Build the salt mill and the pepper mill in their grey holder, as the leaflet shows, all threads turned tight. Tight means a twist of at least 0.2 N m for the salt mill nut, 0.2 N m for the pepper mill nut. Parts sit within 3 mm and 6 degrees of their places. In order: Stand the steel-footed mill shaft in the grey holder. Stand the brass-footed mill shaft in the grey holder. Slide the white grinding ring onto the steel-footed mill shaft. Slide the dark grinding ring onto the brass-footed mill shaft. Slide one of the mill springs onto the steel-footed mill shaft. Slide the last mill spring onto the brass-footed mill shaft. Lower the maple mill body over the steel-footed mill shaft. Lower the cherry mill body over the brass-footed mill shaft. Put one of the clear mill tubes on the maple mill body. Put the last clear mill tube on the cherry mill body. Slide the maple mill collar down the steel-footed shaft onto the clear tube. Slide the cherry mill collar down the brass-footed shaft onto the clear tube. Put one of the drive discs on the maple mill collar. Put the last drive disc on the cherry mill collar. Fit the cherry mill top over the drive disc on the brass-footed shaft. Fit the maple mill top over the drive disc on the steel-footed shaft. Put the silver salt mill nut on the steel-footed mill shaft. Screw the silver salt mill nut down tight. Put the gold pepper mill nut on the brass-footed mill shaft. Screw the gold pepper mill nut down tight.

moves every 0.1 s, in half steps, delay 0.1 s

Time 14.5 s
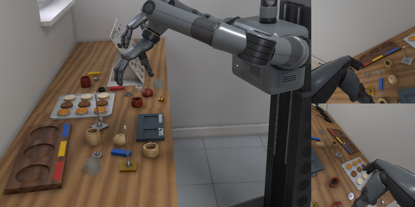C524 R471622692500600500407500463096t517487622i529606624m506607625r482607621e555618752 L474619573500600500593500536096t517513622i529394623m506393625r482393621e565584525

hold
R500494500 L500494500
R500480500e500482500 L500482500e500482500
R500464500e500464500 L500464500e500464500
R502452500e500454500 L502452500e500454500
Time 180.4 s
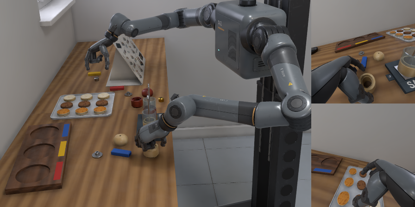C524 R425641674498591458401505516045t517505624i527588625m506544575r487540566e525608744 L485680560499591542599495512044t517495624i527413625m506457574r487460566e595629511

L500518502
hold
L500502500
hold
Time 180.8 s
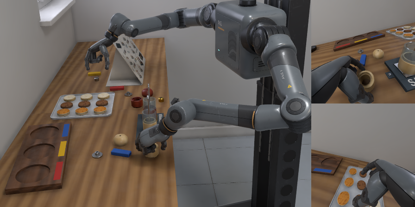C524 R425641674498591458401505516045t517505624i527588625m506544575r487540566e525608744 L485682561499591542599495512044t517495624i527413625m506457574r487460566e595631512

hold
Lt500496500i499505500
hold
Li500505500
Lt500497500i500505500
Li500505500
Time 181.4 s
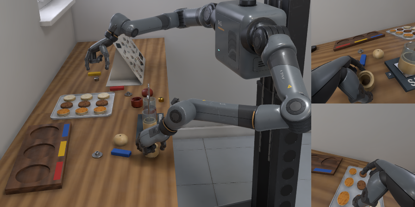C524 R425641674498591458401505516045t517505624i527588625m506544575r487540566e525608744 L485682561499591542599495512037t517491624i527418625m506457574r487460566e595631512

Lt500497500i500505500
Lt500497500i500505500
Lt500501500i500501500
Lt500497500i500504500
Lt500491500i499509499m500500497r500500497
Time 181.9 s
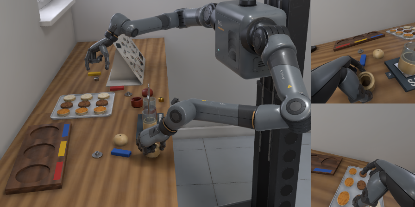C524 R425641674498591458401505516045t517505624i527588625m506544575r487540566e525608744 L485682561499591542599495512033t517490624i526423625m506457574r487460566e595631512

Lt501486499i499513498
Lm500500497r500500497
Lt502485498i499514497m500500497r500500497
Lm500500497r500500497
Lm500500497r500500497
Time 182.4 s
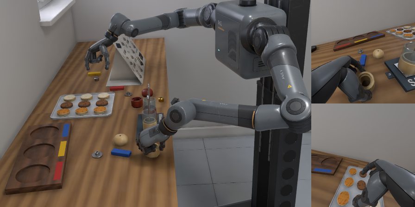C524 R425641674498591458401505516045t517505624i527588625m506544575r487540566e525608744 L485682561499591542599495512031t516488624i526424625m506456570r487460562e595631512

Lt502486499m500500497r500500497
hold
L500498500m500500497r500499498
L500494500
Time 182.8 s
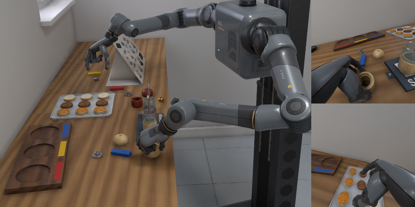C524 R425641674498591458401505516045t517505624i527588625m506544575r487540566e525608744 L485682561499591542599495512031t516488623i526424625m506456567r487460559e595631512

L500484502
L500470502500502500500m500499498r500499499
L501450508500506500500
L498430518500512500500
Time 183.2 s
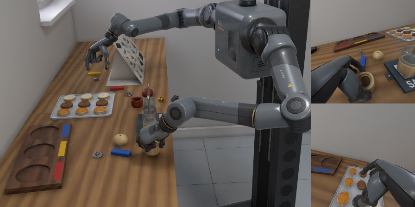C524 R425641674498591458401505516045t517505624i527588625m506544575r487540566e525608744 L485678561500591542599495511031t516488624i526424625m506456564r487458557e594628510

L497414526500518500500
L495404531500522498500
L496400535500524498500
L496400537500526500500
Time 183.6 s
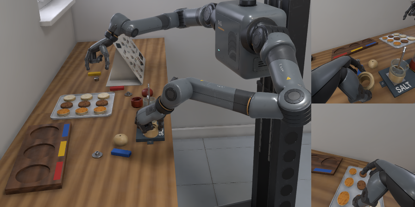C524 R425641674497591458401505516045t517505624i527588625m506544575r487540566e525608744 L485659567506591542600495497032t516488624i526424625m506455563r487458557e587619506

L496406543500526500500
L495418551500524500500
L493432567500524500500t504485499r500499499
L493452585502524500500
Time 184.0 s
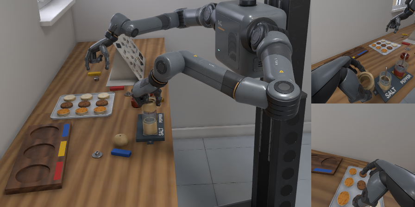C524 R425641674497591458401505516045t517505624i527588625m506544575r487540566e525608744 L484640577513591540598495479032t516488624i526424625m506455563r487458557e574615506

L491468591502524500500
L493480583500520500500
L495498563500514500500
L498522536500508500500
